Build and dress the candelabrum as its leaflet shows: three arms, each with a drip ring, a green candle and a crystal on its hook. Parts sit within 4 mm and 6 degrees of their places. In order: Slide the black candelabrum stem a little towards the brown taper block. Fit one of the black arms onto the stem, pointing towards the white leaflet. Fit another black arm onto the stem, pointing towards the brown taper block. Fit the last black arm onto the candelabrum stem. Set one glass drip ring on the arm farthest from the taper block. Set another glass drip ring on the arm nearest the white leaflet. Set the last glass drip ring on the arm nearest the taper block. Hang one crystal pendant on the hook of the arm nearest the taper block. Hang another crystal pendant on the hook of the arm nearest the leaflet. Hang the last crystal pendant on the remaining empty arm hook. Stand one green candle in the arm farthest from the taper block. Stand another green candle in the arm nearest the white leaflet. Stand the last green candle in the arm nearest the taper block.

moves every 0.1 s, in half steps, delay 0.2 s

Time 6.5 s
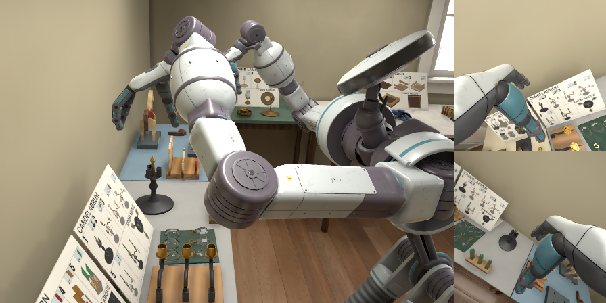C522 R493592660498600500401498483119t521486652i530630654m506630655e588623691 L447581519499600500599501517119t522514652i530370654m506370654e507583429

R500454500e500458500 L500454500e509464508
R500460500e502462499 L500462500e511468507
R500458500e501460497 L500460500e513468509
R500456500e504456499 L500456500e516466510
R500460500e506458498 L499462498e516470512
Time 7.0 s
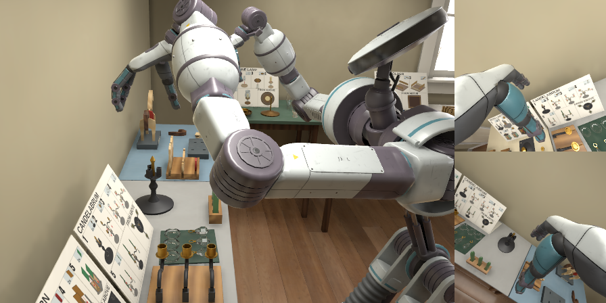C522 R493580660498600500401498483119t521486652i530630654m506630655e588612691 L447569519499600500599501517119t522514652i530370654m506370654e509574431

R498472501e508464498 L497476499e518478509
R496484499e503478497 L496488499e512494511
R496496499499500498500e497492497 L494502502499500498500e504512513
R497504499e492502496 L494510502e497520511
L496502501
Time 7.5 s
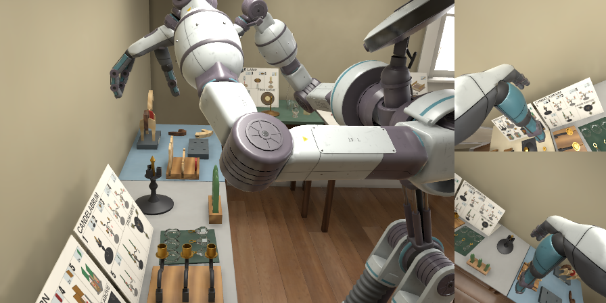C522 R493573660499600500401499483119t521486652i530630654m506630655e588605690 L447563519499600500599501517119t522514652i530370654m506370654e512570434

hold
hold
hold
hold
R498498501 B500498500
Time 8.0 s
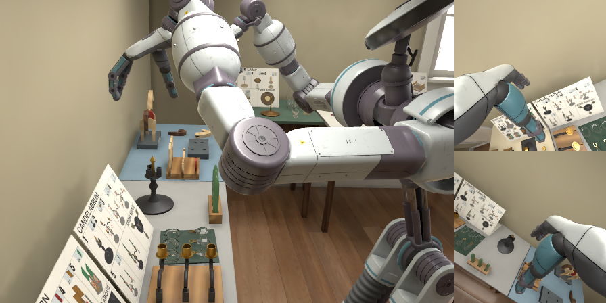C522 R493574660499600499401499483119t521486652i530630654m506630655e588605690 L446564519500600500599500517119t522514652i530370654m506370654e512571435

B500495499
B501491499
B501487498
L501498504500500500500 B501484498
B501480497
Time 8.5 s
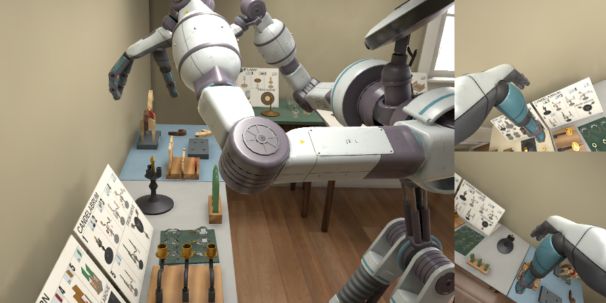C522 R492574662499600500401499484119t521486652i530630654m506630655e588605693 L446564521500600500599500517119t522514652i530370654m506370654e511571438

B501477497
B501474497
B501472497
B502469496
B502466495
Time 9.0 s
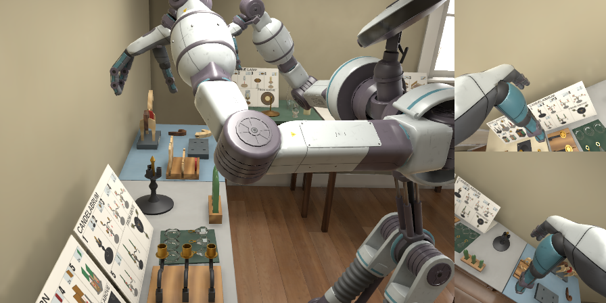C522 R491574675499600499401499485119t521486652i530630654m506630655e587605705 L443564534500600500599500516119t522514652i530370654m506370654e508572451

B502464495
B502462495
B502461495
B502459495
B502458495
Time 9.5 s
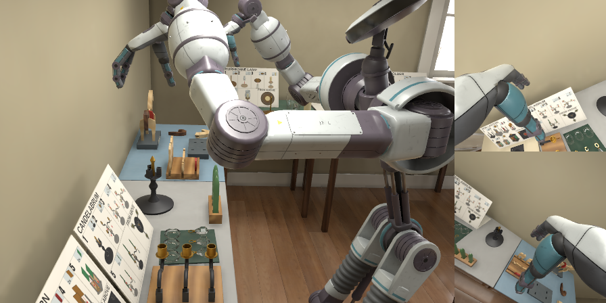C522 R490574697499600499401499486119t521486652i530630654m506630655e586605723 L439564556500600500599500514119t522514652i530370654m506370654e503571471

B502458495
B502458495
B502458494
B503458494
B503459494
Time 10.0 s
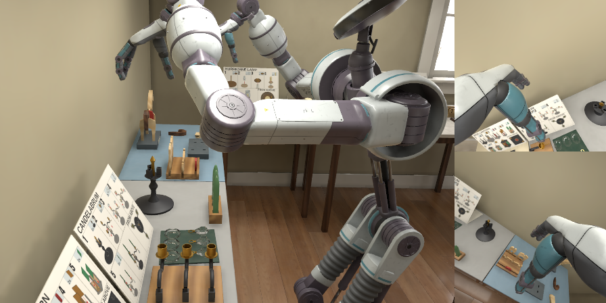C522 R488574717499600499401499488119t521486652i530630654m506630655e585605745 L436564578500600500599500513119t522514652i530370654m506370654e497571493

B502459495
B502461495
B502462496
B502465496
B501467496
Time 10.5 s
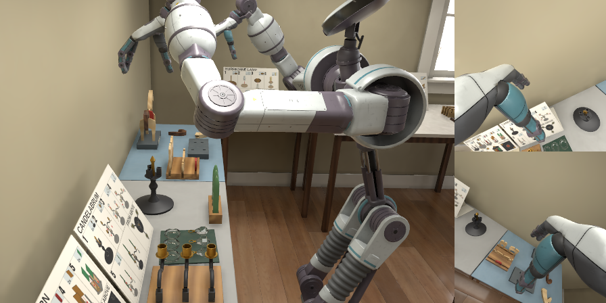C522 R488574742499600499400499490119t521486652i530630654m506630655e585605765 L432564604500600500599500510119t522514652i530370654m506370654e492571516

B501470496
B502472496
B502475497
B501477497
B501481498
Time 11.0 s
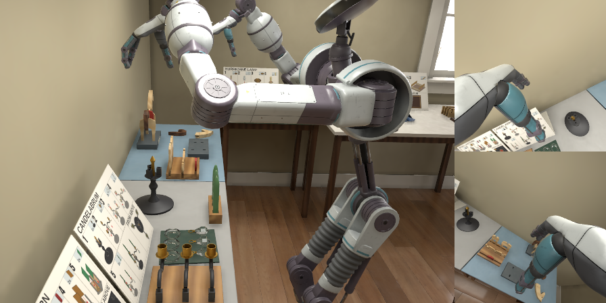C522 R487574757499600499400499491119t521486652i530630654m506630655e585605780 L430564620500600500600500509119t522514652i530370654m506370654e489571532

B501484498
B501488498
B500492499
B500496499
hold
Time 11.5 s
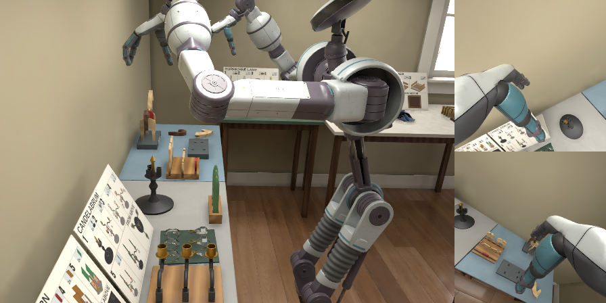C522 R487574767499600499400499492119t521486652i530630654m506630655e585605788 L429564630500600500600500509119t522514652i530370654m506370654e487571540

hold
hold
hold
hold
hold
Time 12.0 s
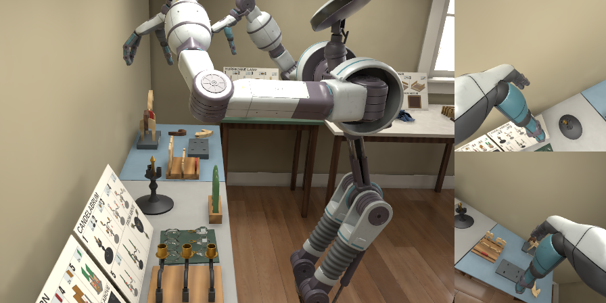C522 R487574767499600499400499492119t521486652i530630654m506630655e585605788 L429564630500600500600500508119t522514652i530370654m506370654e487571541

hold
Li502500500m501500500
Li503500500m502500500
Li503500500m503500500
hold
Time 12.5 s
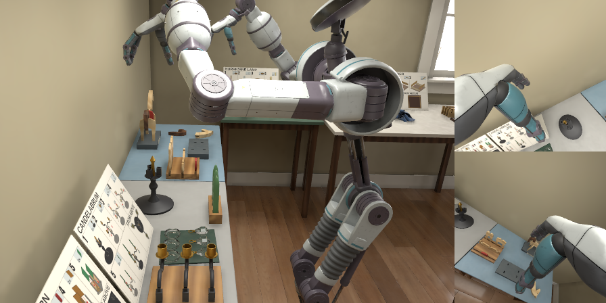C522 R487574767499600499400499492119t521486652i530630654m506630655e585605788 L429564630500600500600500508119t522514652i532371654m507370654e487571541

hold
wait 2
R490512488505496494500 L500520500t500499500i500504501m500502500e504498486
R476526476511490488500 L501544502t500495501i500508501m500505500e508494470
R454542452524482476500 L501578504t500492501i500510500m500508500e511492455
R435552430534474469500 L502600506500502500500t500490501i500510500m500510500e514492450
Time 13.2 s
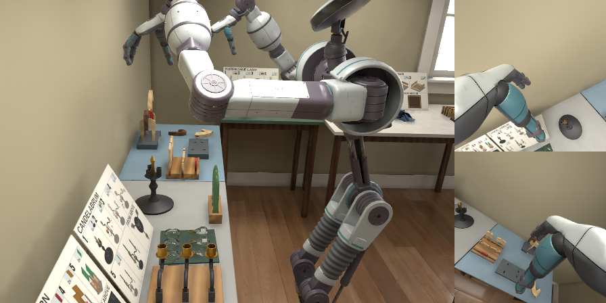C522 R486576765503600503401503489119t521486652i530630654m506630655e585602789 L429567630500600500600500509117t522512652i533375655m509372654e488571538

R428552424536470468500 L499606504t500490500i500510500m500511500e510510459
R435550430532472474500 L499598503502502499500t500490500i500505500m500511500e507532475
R438552435525472480500 L502598506t500495500i500505500m500505500e504552484
R434560437517470488500e451358477 L502604508t500495500m500505500e506560486
R428570436503470497500e452392475 L503616510t500495500m500502500e507566487
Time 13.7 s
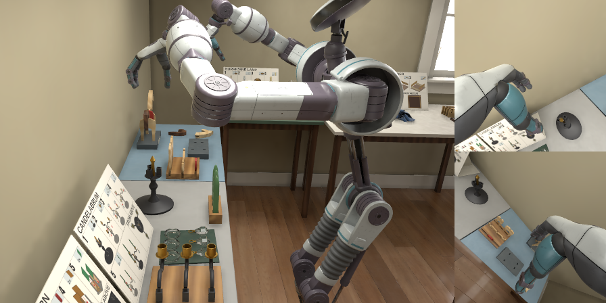C522 R472587751522592531408531474119t521486652i530630654m506630655e576564790 L429590631500600500600500507089t522497653i533388655m509387654e490575530

R426574443482474510500e471468488 L502626508500502500500t500488500i500505500m500505499e507570489
R425578452460478521500 L500626508t500499500i500501500m500501500e510570491
R431578465445480525500 L502626512e510570493
R438570475441482527500 L504622513e513566496
R453556483455488518500 L505624511500502500500e513566496
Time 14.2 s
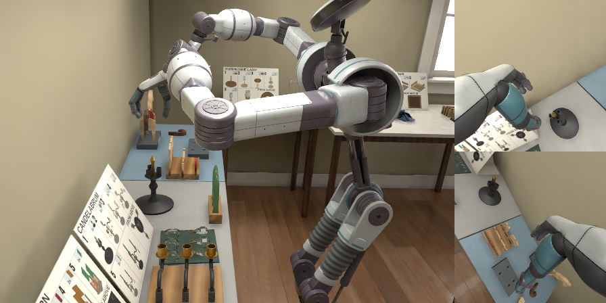C522 R452607735510597522416520449119t521486652i530630654m506630654e569555788 L429622633500600500600500506079t522491653i533392655m509391654e492592528

R467534487473492513500 L502616506e517576501
R482514489 L501592502t500501500
R494504494495498504500 L500564500
R499498498 L501526502
hold
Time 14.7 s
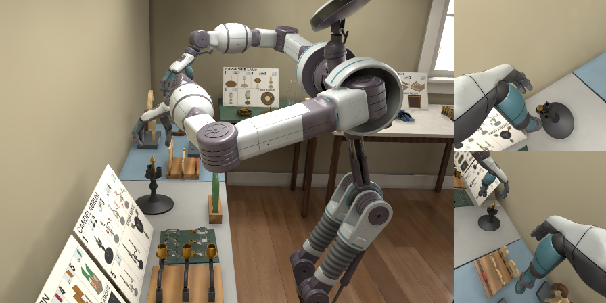C522 R444615732500600501419501441119t521486652i530630654m506630654e569560789 L430647635500600499600500506081t522493653i533392655m509391654e495607528

hold
L500500500
hold
hold
hold
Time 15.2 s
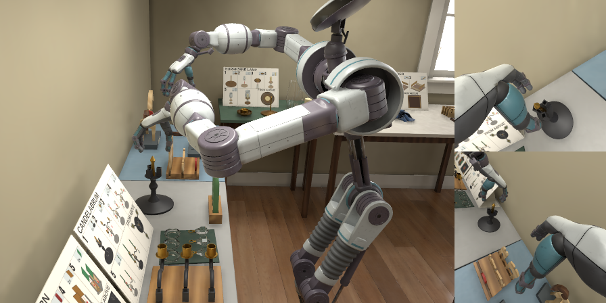C522 R444615732500600500420500441119t521486652i530630654m506630654e569560789 L430649636500600500600500506082t522493653i533392655m509391654e496608528

R502500499
L499500498
R499500498 L499500498
hold
hold
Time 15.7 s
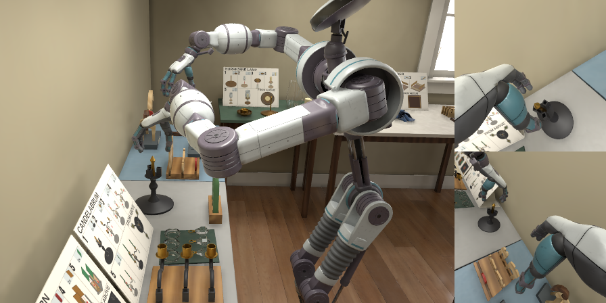C522 R444615732500600500420500441119t521486652i530630654m506630654e569560789 L430649635500600500600500506082t522493653i533392655m509391654e496608528

L500502500t500499500
L500510500t500496500i500504500m500504500
L500524500t500495500i500505500m500505500
L498544501t500495500m500505500
R500500500 L497560499t500495500i501505500m500505500
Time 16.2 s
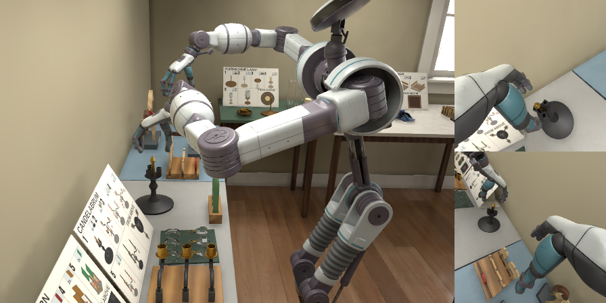C522 R444615731500600500420500441119t521486652i530630654m506630654e569560789 L430651635500600500600500506075t522490653i533395655m509394654e496609528

L497566499t500496500i501505500m500505500e511530496
L499564498t500496500i500505500m500505500e511526496
L500558500t500496500i500505500m500505500e510524499
L500554500t499496500i500505500m500505500e510524499
L503544501t499496500i500505500m500505500
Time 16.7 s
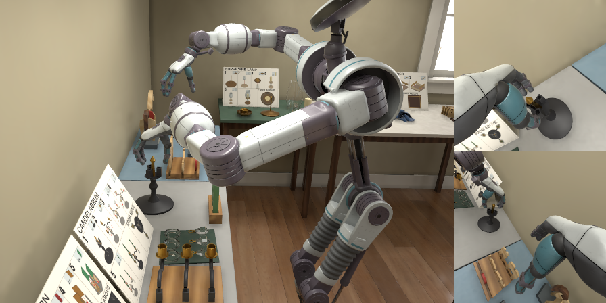C522 R444615731500600500420500441119t521486652i530630654m506630654e569560789 L430665635500600500600500506063t522484653i534401655m509401654e499616528

L500528500t500496500i500505500m500505500
L498512501t500496500i500505500m500505500
L500506500t500496500i500505500m500505500
L502502499502502499500t500500499i500501500m501500500
Lt501488498i499505499m500505498
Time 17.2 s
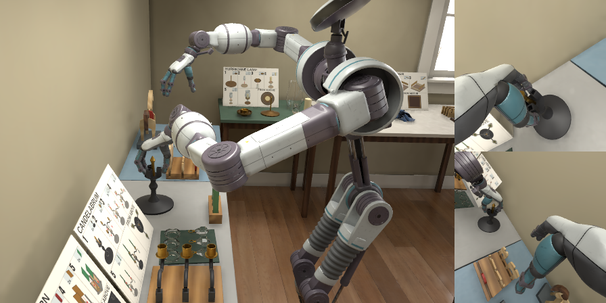C522 R444615731500600500420500441119t521486652i530630654m506630654e569560789 L429673635500600500600500506050t521479653i534409655m509408655e500619529

L502502499500500500500t502476496i499512498m500511497
Lt502468493i498516496m499515495
hold
Lt503468492i499518496m499517495
hold
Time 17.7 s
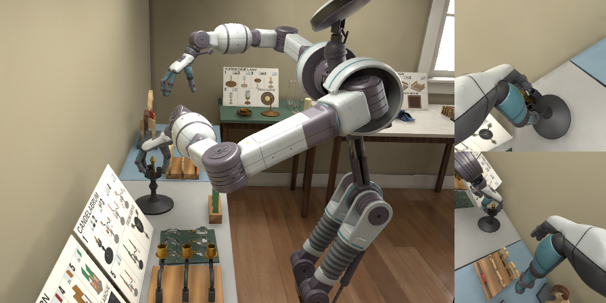C522 R444615731500600500420500441119t521486652i530630654m506630654e569560789 L430673635500600500600500505046t521476653i533410654m509409654e500620528

L500498500
L500494500
L500490500
L500482500
L500480500
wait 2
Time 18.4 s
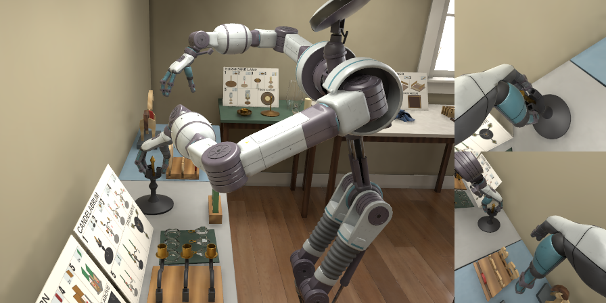C522 R444615732500600500420500441119t521486652i530630654m506630654e569561789 L430673635500600500600500505046t522476653i534410655m510409654e500620528

hold
hold
L504480501
L507480502500496500500
L507478502
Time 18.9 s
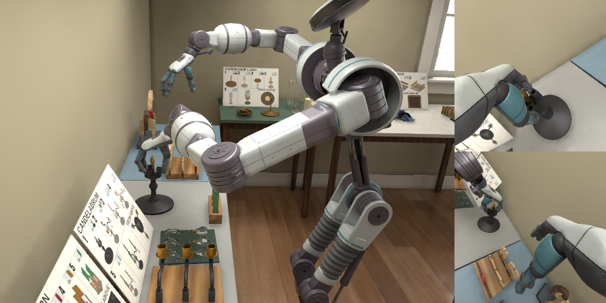C522 R444615731500600500420500441119t521486652i530630654m506630654e569560789 L430672635500600500600500505046t522477653i533411655m510410655e500619528

L507478502500496500500
hold
L506482500
hold
hold
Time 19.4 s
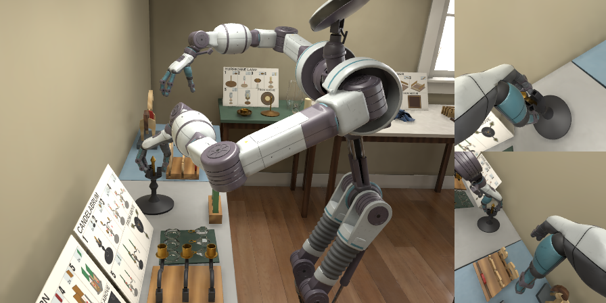C522 R443615731500600500420500441119t521486652i530630654m506630654e569560789 L430671635500600500600500508045t522476653i533411655m510410655e500619529

L509486501500496500500
L513488502500492500500
L517488501502490499500
L518490503502490499500
L518490505500492500500
L516490505500494500500e494494508
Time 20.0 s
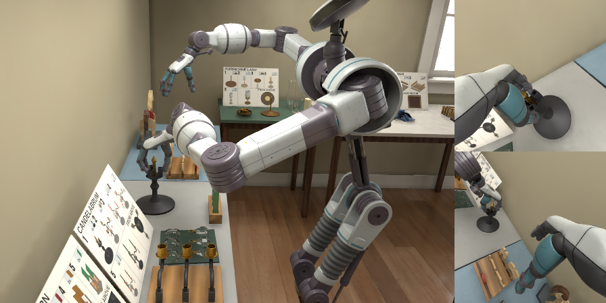C522 R443615731500600500420500441119t521486652i530630654m506630654e569560789 L432671635500600500599500515045t521476653i533411655m510409655e500620530

L514490506500496500500
L510490505
hold
hold
L511490507499498498500
L515490508499494498500
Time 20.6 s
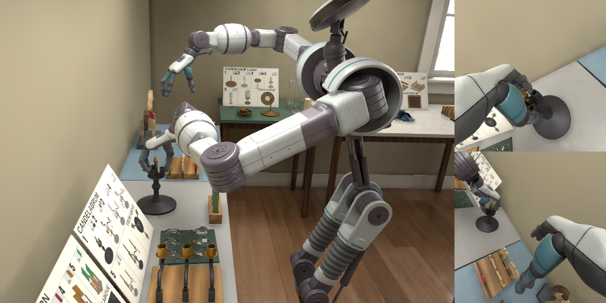C522 R444615731500600500420500441119t521486652i530630654m506630654e569560789 L433671635499600500598501518045t521476653i533411655m510409655e499620530

L519490509500490500500
L524492509502488499500
L526492509502488499500
L526492511499488498500
L526492511499488498500
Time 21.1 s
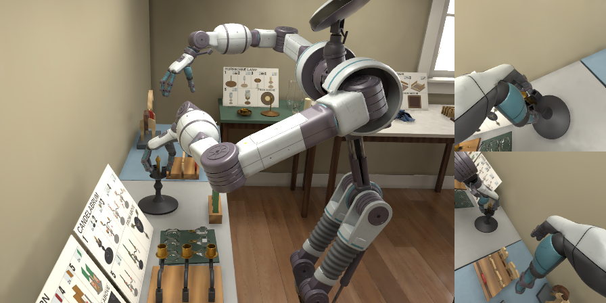C522 R444615731500600500420500441119t521486652i530630654m506630654e569560789 L436670635499600500596501527045t521476653i533411655m510409655e499622533

L524490511499488498500
L522492510501490497500
L519492509501492497500
hold
L513492507
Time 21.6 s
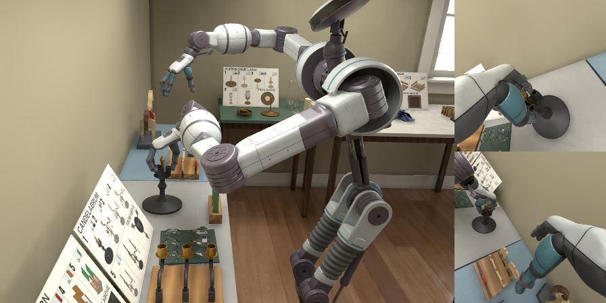C522 R444615731500600500420500441119t521486652i530630654m506630654e569560789 L440671636499600500593501537045t522476653i533410655m510409655e499624536

L508492506
hold
hold
L505494503500500500500t501483497i500509499m499509498
L501496502t501500500i500501500m500501500
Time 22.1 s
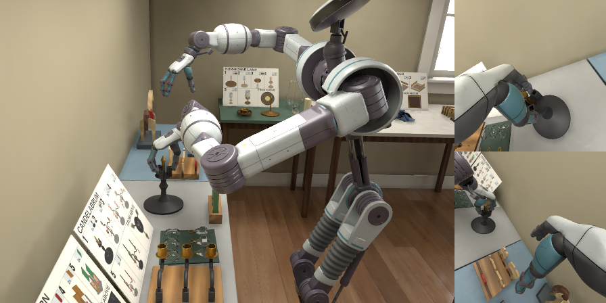C522 R444615731500600500420500441119t521486652i530630654m506630654e569560789 L440671636500600500593500537045t522476653i533410655m510409655e499624536

L501498502t500501500i500499500m500500499
L501498502m500499500
L505492503t501500500e496490499
L508472504i500500499m500498500e492482500
L505448503t500504499i500497499m500495499e487474500
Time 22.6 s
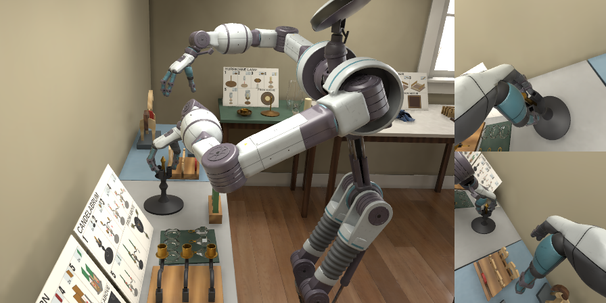C522 R444615732500600500420500441119t521486652i530630654m506630654e569560789 L440670637499600500593501537050t521478653i533407655m510407655e499624536

L502432499t500506499i500493499m499492499e487470500
L497424497t500508500i501490500m499491500e485466500
L497418497500504500500t500509500i501490500m499491500e486460496
L496422487499520496500t500509500i501491500m500492500e490454474
L496422472496540495500t500506500i500495500m500495500e498446446
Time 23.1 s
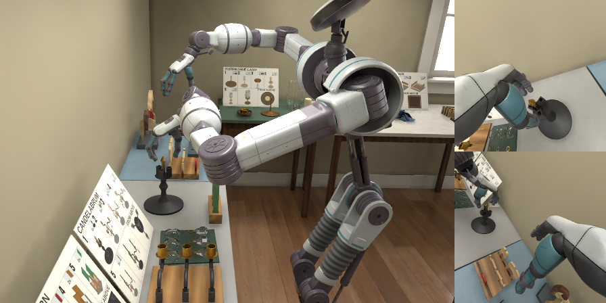C522 R444615732500600500420500441119t521486652i530630654m506630654e569560789 L440651637499600500594500535072t521488653i534395654m509395655e496616536

L496440447491554490500
L498462427488562487500
L498484411485566484500
L497496403481566485500
L500506398477566486500e539464409
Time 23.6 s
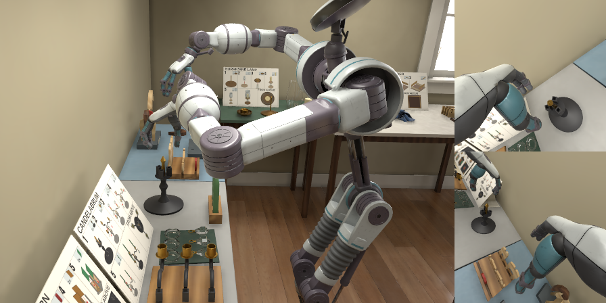C522 R444615731500600500420500441119t521486652i530630654m506630654e569560789 L440640620507599488599492487080t521492653i534392654m509392655e499604518

L502512397475566487500e541464414
L502516393474566489500e544468419
L504520390473566494500e549476422
L508522384474566498500e556480418
L510520384477566499500e564482415
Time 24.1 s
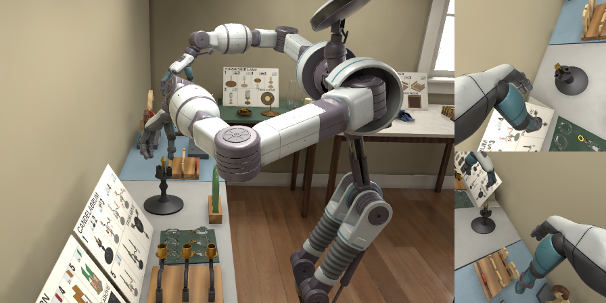C522 R444615732500600500420500441119t521486652i530630654m506630654e569560789 L440643596502594465579477443080t521492653i534392654m509392655e510596497

L512518381482568501500e575484412
L513516381488568502500e586486411
L518516375494566500500e596490412
L520514376501564497500e600490417
L520506376508560491500
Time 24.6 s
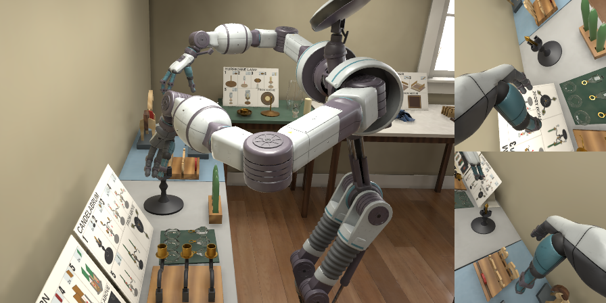C522 R444615732500600500420500441119t521486652i530630654m506630654e569560789 L443648566477588458535467412080t521492653i534392654m509392655e529593475

L524506380516556483500
L522504389521550475500
L521504399523548468500
L521512412520548462500
L518524421515550462500
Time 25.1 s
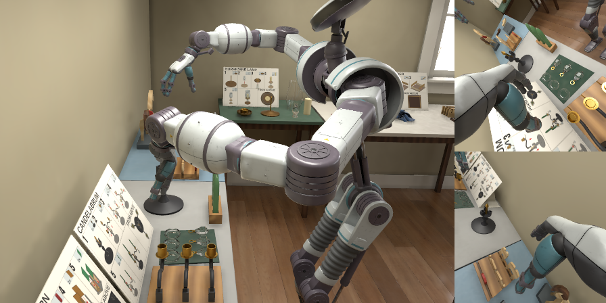C522 R444615731500600500420500441119t521486652i530630654m506630654e569561789 L450650536477596487481482403080t521492653i534392654m509392655e548592463

L515544435508556464500e453516531
L511560448503560470500e442520541
L508576464499560477500e441528545
L506584479497554484500e447530544
L503572491495542491500
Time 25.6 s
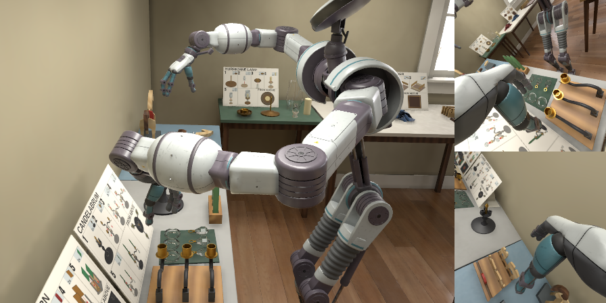C522 R444615731500600500420500441119t521486652i530630654m506630654e569560789 L454663523498600499435498424080t521492653i534392654m509392655e539597469

L501548497495528497500
L501522502
L503508501497504499500
L500500500
hold
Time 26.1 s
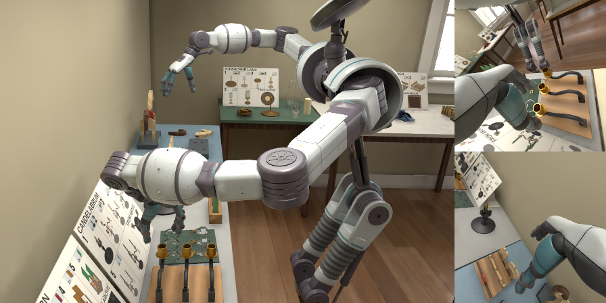C522 R444615731500600500420500441119t521486652i530630654m506630654e569560789 L455672522500600498423499436080t521492653i534392654m509392655e533601474

hold
hold
hold
L501500502
hold
hold
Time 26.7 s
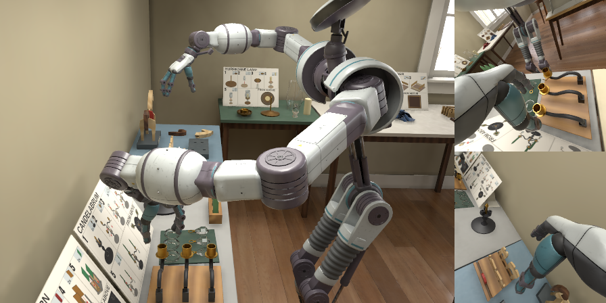C522 R444615731500600500420500441119t521486652i530630654m506630654e569560789 L454672522500600497423499436080t521492653i534392654m509392655e533601474

hold
L498508501t500494500i500504500m500504500
L498518501t500491500i500508500m500507500
L496534499502502499500t500489500i500511500m500510500
L496544499t500489500i500511500m500510500
L497548499t500490500i500511500m500511500
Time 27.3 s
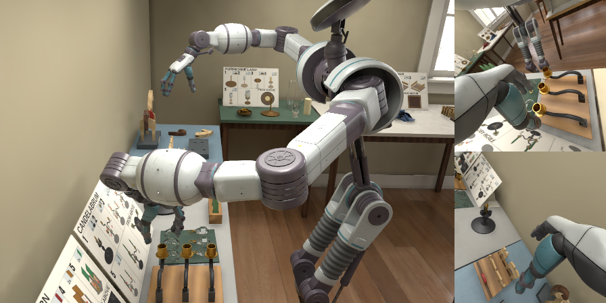C522 R444615731500600500420500441119t521486652i530630654m506630654e569560789 L454675522500600498423499436064t522484653i534400654m509399655e532602475

L499544498t500491500i500510500m500511500
L500534500t500491500i500511500m500511500e499506504
L500522500t500491500i500511500m500511500
L498508501t500491500i500511500m500511500
Lt500490500i500504500m500506500
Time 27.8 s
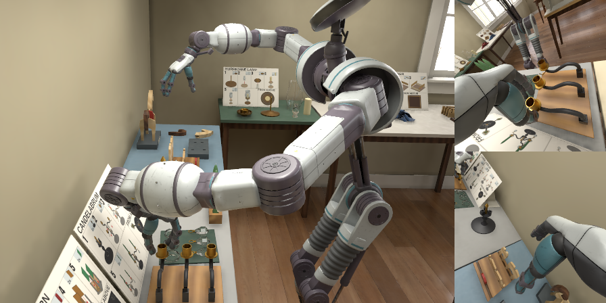C522 R444615731500600500420500441119t521486652i530630654m506630654e569560789 L454685522501600498423500436035t522471653i534416654m509415655e531606477

Lt500492500i500505500m500505500
Lt500494498i499504499m499504498
Lt501484495i498510497m499509496
Lt502479493i498512496m499510495
Lt501480493i499511496
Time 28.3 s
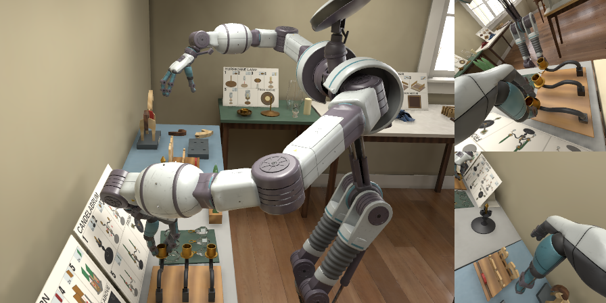C522 R444615731500600500420500441119t521486652i530630654m506630654e569560789 L454685522501600498423499436019t522463653i533423655m509424654e531606477

L500498500498500501500t502476491i498513495m500510495
L499498503496500499500t502475491i498514495m500511495
L499496504491500497500t502473490i497515495m499512495
L498496507483500493500
L496490508481502491500
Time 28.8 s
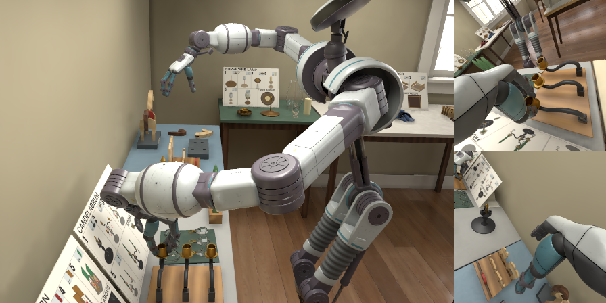C522 R444615731500600500420500441119t521486652i530630654m506630654e569560789 L454685522502600495423498436018t523463652i534423654m509424654e530606478

L498486507483500493500
L500476506
L501462502496500499500
L500452500
L501448497
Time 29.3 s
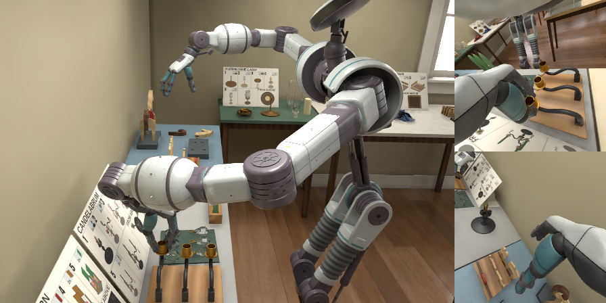C522 R444615732500600500420500441119t521486652i530630654m506630654e569560789 L453679523506599485423495437018t523462652i533423655m508424654e527604480

L504442507498492501500t501477492i498514495m500511496e504474486
L508432519500476500500t501482494i498512496m501508496e516470478
L518430538501458502500t502479493i498514495m500510496e532474467
L532436561500442506500t503475492i498515495m500512495e548482458
L544446581499434509500t503473491e559486453
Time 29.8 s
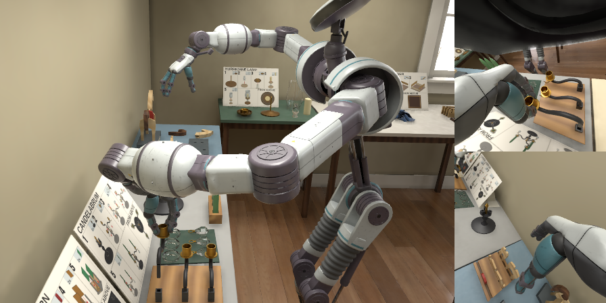C522 R444615732500600500420500441119t521486652i530630654m506630654e569560789 L455666526507599486433494426018t520462652i534423654m509424654e530598476

L549450592499430509500e561484452
L546450595500428508500e558482457
L542454596500428506500e550482464
L533450592500430506500e538480474
L521452590500430506500e526480482
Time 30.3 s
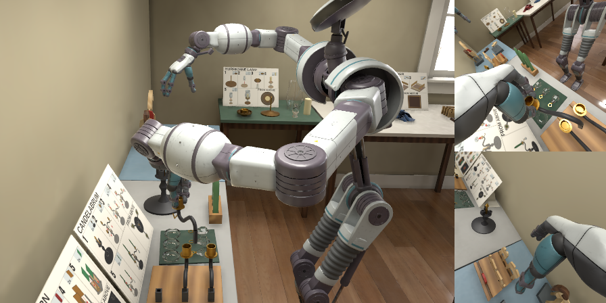C522 R444615731500600500420500441119t521486652i530630654m506630654e569560789 L466653548508599487486488402018t520462652i534424654m509424654e543593465

L506450582502428506500e514480490
L491448578504428505500t505474490i497515494e499480498
L476448572506428505500e485482507
L460446567508430506500e474482512
L445446561510430505500e466484519
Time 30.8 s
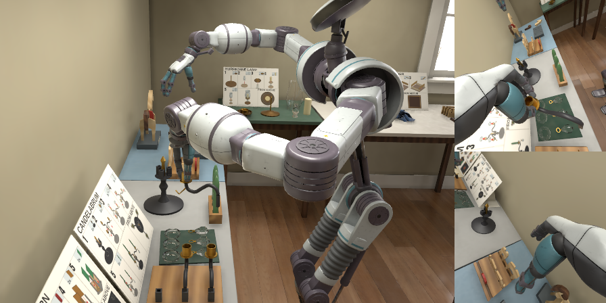C522 R444615731500600500420500441119t521486652i530630654m506630654e569560789 L465639570510599494551490415018t521462652i534423654m509424654e545588464

L433446554511430507500e458486526
L426446552509430510500e448486535
L423456549508428512500e440492542
L425466550506428513500e434498550
L434480550504428513500e428504560
